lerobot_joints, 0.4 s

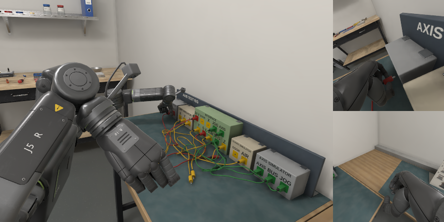R joints 162 63 -89 114 89 -111 108, 443 -311 272, 40 27 -88, 56 -83 0, 13, tips 17 27 106, 17 67 107, 6 43 74, -10 41 66, -22 39 59. L joints 124 60 -104 68 57 -101 119, 584 604 26, 25 11 -96, 38 -92 -1, 2, tips 19 -34 105, 18 -58 107, 6 -45 62, -10 -43 56, -22 -42 51. Torso joints 118. Base. Camera 407 -646 531, 12 93 -35, 99 -12 2
{"right_j1.pos": 161.7, "right_j2.pos": 63.1, "right_j3.pos": -89.5, "right_j4.pos": 113.7, "right_j5.pos": 89.3, "right_j6.pos": -111.3, "right_j7.pos": 107.6, "right_grip.pos": 13, "right_thumb_x.pos": 17.2, "right_thumb_y.pos": 27.1, "right_thumb_z.pos": 106.3, "right_index_x.pos": 17.3, "right_index_y.pos": 66.7, "right_index_z.pos": 107.2, "right_middle_x.pos": 5.8, "right_middle_y.pos": 43.0, "right_middle_z.pos": 74.0, "right_ring_x.pos": -10.2, "right_ring_y.pos": 40.5, "right_ring_z.pos": 65.7, "right_little_x.pos": -21.6, "right_little_y.pos": 38.9, "right_little_z.pos": 59.4, "left_j1.pos": 124.4, "left_j2.pos": 60.3, "left_j3.pos": -103.9, "left_j4.pos": 68.3, "left_j5.pos": 57.3, "left_j6.pos": -100.6, "left_j7.pos": 119.3, "left_grip.pos": 2, "left_thumb_x.pos": 18.9, "left_thumb_y.pos": -34.2, "left_thumb_z.pos": 105.5, "left_index_x.pos": 18.4, "left_index_y.pos": -57.8, "left_index_z.pos": 107.3, "left_middle_x.pos": 6.5, "left_middle_y.pos": -45.2, "left_middle_z.pos": 62.3, "left_ring_x.pos": -9.9, "left_ring_y.pos": -43.2, "left_ring_z.pos": 55.6, "left_little_x.pos": -21.7, "left_little_y.pos": -41.5, "left_little_z.pos": 50.9, "t1.pos": 117.9, "forward.pos": 0.0, "left.pos": 0.0, "turn_left.pos": 0.0}

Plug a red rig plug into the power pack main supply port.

{"right_j1.pos": 161.7, "right_j2.pos": 63.2, "right_j3.pos": -89.5, "right_j4.pos": 113.7, "right_j5.pos": 89.3, "right_j6.pos": -111.3, "right_j7.pos": 107.7, "right_grip.pos": 13, "right_thumb_x.pos": 17.2, "right_thumb_y.pos": 27.0, "right_thumb_z.pos": 106.4, "right_index_x.pos": 16.9, "right_index_y.pos": 66.5, "right_index_z.pos": 107.1, "right_middle_x.pos": 5.7, "right_middle_y.pos": 43.1, "right_middle_z.pos": 74.2, "right_ring_x.pos": -10.3, "right_ring_y.pos": 40.6, "right_ring_z.pos": 65.6, "right_little_x.pos": -21.3, "right_little_y.pos": 38.8, "right_little_z.pos": 59.5, "left_j1.pos": 124.5, "left_j2.pos": 60.9, "left_j3.pos": -103.8, "left_j4.pos": 69.4, "left_j5.pos": 57.2, "left_j6.pos": -101.0, "left_j7.pos": 119.6, "left_grip.pos": 0, "left_thumb_x.pos": 18.8, "left_thumb_y.pos": -38.3, "left_thumb_z.pos": 103.4, "left_index_x.pos": 19.4, "left_index_y.pos": -51.7, "left_index_z.pos": 104.1, "left_middle_x.pos": 6.5, "left_middle_y.pos": -44.5, "left_middle_z.pos": 62.3, "left_ring_x.pos": -9.6, "left_ring_y.pos": -42.6, "left_ring_z.pos": 55.8, "left_little_x.pos": -21.2, "left_little_y.pos": -40.7, "left_little_z.pos": 51.0, "t1.pos": 118.0, "forward.pos": -0.2, "left.pos": 0.0, "turn_left.pos": 0.0}
